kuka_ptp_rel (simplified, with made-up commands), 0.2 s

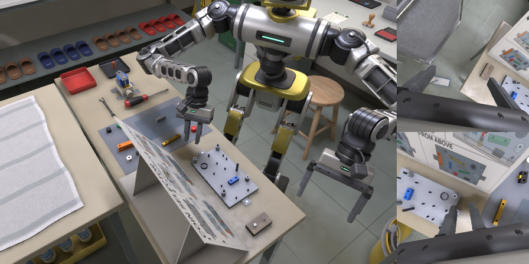R joints 60 38 -63 118 -125 96 58, 445 -122 88, 35 7 -94, 18 -98 0, 26. L joints 69 55 -52 97 -113 87 28, 552 300 181, 47 -5 -88, -11 -99 0, 110. Torso joints 365. Base. Camera 1008 202 803, -61 -33 -73, -47 88 0

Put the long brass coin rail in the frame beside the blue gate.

R: PTP_REL {A1 -1.94, A2 3.70, A3 0.92, A4 3.29, A5 -2.18, A6 1.38, A7 6.70}
